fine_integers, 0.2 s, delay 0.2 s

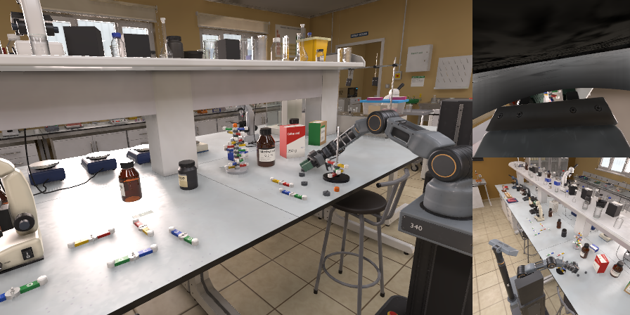R 6 -649 925, 72 -48 -50, 56 83 0, 30. Base. Camera 1147 226 1369, -59 -76 -26, -78 62 -5
643,-64909,92466,6193,20200,-3553,3002,0,0,0

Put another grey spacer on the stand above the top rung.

670,-64781,93555,6202,20202,-3562,2,1,0,2
